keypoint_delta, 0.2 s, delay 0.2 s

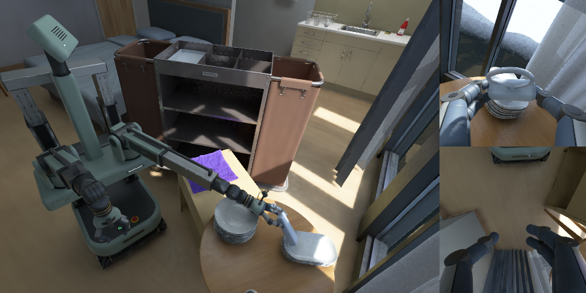R -356 845 439, 8 99 -7, 76 -1 65, 45, tips 0 -32 145, 12 30 147, -12 30 147. L 325 858 536, 87 15 -46, -38 -37 -85, 60, tips 0 39 145, 12 -38 147, -12 -38 146. Camera 1594, 4 64 76, 100 -6 0

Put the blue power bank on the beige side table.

R500500500503500503496500497t500500500i500500500m500500500 L504505507516504524497497500t500467490i500528494m500527494
